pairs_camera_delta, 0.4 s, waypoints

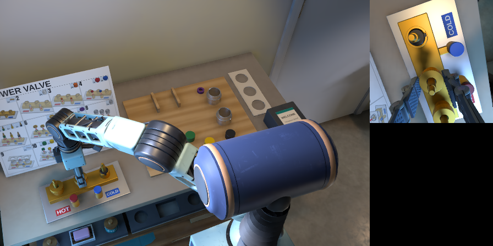R -343 173 1262, -5 61 79, 37 75 -55, 42. Base. Camera 1193, 5 -61 -79

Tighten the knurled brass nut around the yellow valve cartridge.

position x=+0 y=+1 z=+0 rotation rx=+0.0 ry=+5.8 rz=+7.6 grip=+15 | base forward=+0 left=+0 turn_left=+0.0
